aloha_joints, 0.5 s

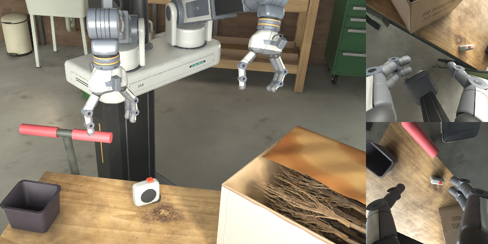R joints 39 110 135 0 -110 -124, 453 -502 1135, 0 0 -100, 9 100 0, 92, tips 0 -55 146, 12 54 147, -12 54 147. L joints -22 110 165 15 -90 88, 611 -125 1165, 20 -36 -91, -48 -85 23, 71, tips 0 50 145, 12 -38 140, -12 -38 140. Torso joints 680. Camera 1199 -1005 1665, -61 61 -51, 70 71 2
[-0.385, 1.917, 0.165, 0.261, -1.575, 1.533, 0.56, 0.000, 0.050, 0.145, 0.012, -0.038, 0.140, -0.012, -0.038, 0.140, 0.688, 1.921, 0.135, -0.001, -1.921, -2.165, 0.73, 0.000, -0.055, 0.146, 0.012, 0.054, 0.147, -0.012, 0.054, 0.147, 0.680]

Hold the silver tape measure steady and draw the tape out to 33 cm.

[-0.397, 1.763, 0.131, 0.617, -1.257, 1.016, 0.41, 0.000, 0.037, 0.134, 0.012, -0.032, 0.130, -0.012, -0.032, 0.130, 0.626, 1.907, 0.145, -0.003, -1.909, -2.025, 0.78, 0.000, -0.058, 0.145, 0.012, 0.057, 0.146, -0.012, 0.057, 0.146, 0.680]
